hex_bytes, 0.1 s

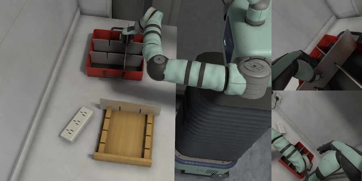R 197 482 836, 0 100 0, -100 0 10, 81, tips 13 -10 103, 18 89 104, 3 90 105. L 14 851 898, -6 100 -3, 99 6 -15, 0, tips 12 -33 104, 20 -45 105, 5 -43 105. Base. Camera 964, 5 81 59, 100 -7 0

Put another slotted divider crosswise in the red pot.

8008008008008008000008008008008008008008008008007F78028207F5810800FFF800800800800800800800800800800800800
